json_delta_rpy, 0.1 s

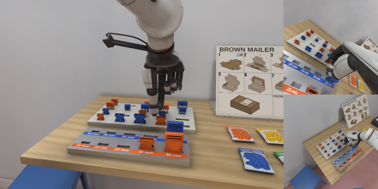R 568 -320 105, 4 -1 -100, 99 -14 4, 23, tips 21 44 176, 34 89 178, 8 89 178, -14 57 93, -31 56 83. Base. Camera 3 -318 318, 95 7 -30, 7 -100 -1

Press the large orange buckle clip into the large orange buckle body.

{"arm": {"position": {"x": 21.2, "y": -4.4, "z": -0.6}, "rotation": {"roll": 0.0, "pitch": 0.2, "yaw": 0.3}, "grip": 0.18}}
